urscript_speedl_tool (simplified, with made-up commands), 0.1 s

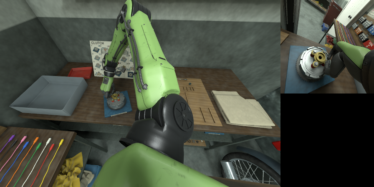R -201 520 394, -1 100 2, -38 1 -93, 5, tips 18 33 106, 18 61 108, 6 44 74, -10 40 66. Base. Head -66 52. Camera 612, 0 79 61, 100 0 0

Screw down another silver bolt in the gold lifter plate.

speedl(in_tool([0.003, 0.003, -0.001, 0.02, 0.02, -0.65]), a=5)
rq_move(242)
set_thumb([0.000, 0.000, 0.000])
set_index([0.000, 0.000, 0.000])
set_middle([0.000, 0.000, 0.000])
set_ring([0.000, 0.000, 0.000])
set_base([0.000, 0.000, 0.00])
set_head([0.00, 0.00])
